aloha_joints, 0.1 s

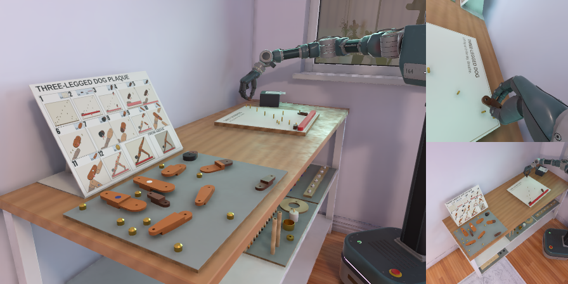R joints 76 79 -86 60 114 -48 -36, 540 -591 82, 1 1 -100, 99 13 1, 12, tips 15 33 124, 24 61 125, 6 59 125, -10 43 56, -22 42 50. Torso joints 653. Base. Camera 1138 982 368, -24 -92 -31, -97 25 0
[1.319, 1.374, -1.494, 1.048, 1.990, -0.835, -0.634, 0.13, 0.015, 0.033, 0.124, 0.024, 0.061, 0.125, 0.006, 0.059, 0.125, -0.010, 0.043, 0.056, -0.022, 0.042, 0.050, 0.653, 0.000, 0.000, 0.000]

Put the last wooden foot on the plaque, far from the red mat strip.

[1.353, 1.333, -1.576, 0.895, 2.170, -0.880, -0.875, 0.00, 0.016, 0.054, 0.117, 0.022, 0.051, 0.121, 0.006, 0.049, 0.120, -0.011, 0.042, 0.056, -0.021, 0.041, 0.051, 0.651, 0.000, 0.000, 0.000]
